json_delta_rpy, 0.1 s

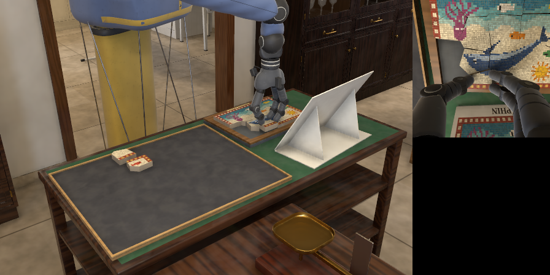R 785 -270 60, -1 0 -100, 34 94 0, 30, tips 0 -27 177, 15 24 178, -15 28 178. Camera 1422 -1536 710, -51 73 -46, 82 57 -2

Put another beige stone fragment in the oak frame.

{"arm": {"position": {"x": 0.2, "y": -0.4, "z": -0.7}, "grip": 0.10}}
